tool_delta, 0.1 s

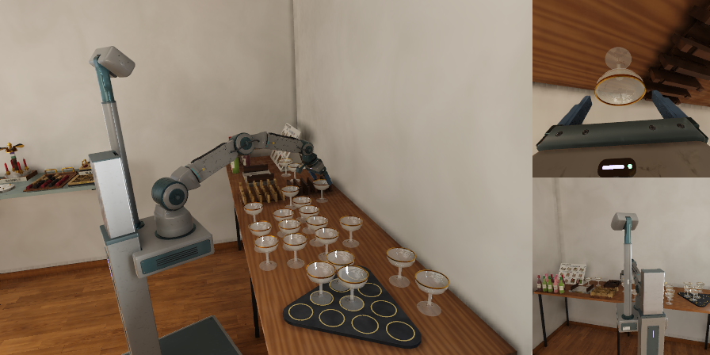R 257 611 1755, 41 87 28, -54 -1 84, 110. Base. Camera 729, -2 31 95, 100 6 0

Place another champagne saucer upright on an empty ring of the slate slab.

R508500515500500500500 B500500500
